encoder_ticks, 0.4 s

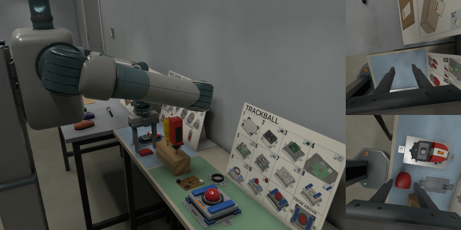R joints 73 2 -105 108 68 -82 19, 401 98 31, 0 0 -100, 100 0 0, 74. L joints 60 64 -76 114 -108 82 140, 502 381 72, 0 0 -100, 100 0 0, 60. Torso joints 774. Base. Camera -13 -1050 656, 41 84 -36, 89 -45 -3
2875,2076,858,3276,2824,1120,2267,74,2725,2781,1178,3348,823,2984,3636,60,774,0,0,2048

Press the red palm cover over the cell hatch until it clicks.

2859,2075,845,3261,2806,1132,2262,74,2725,2781,1178,3348,823,2983,3636,60,774,0,0,2048
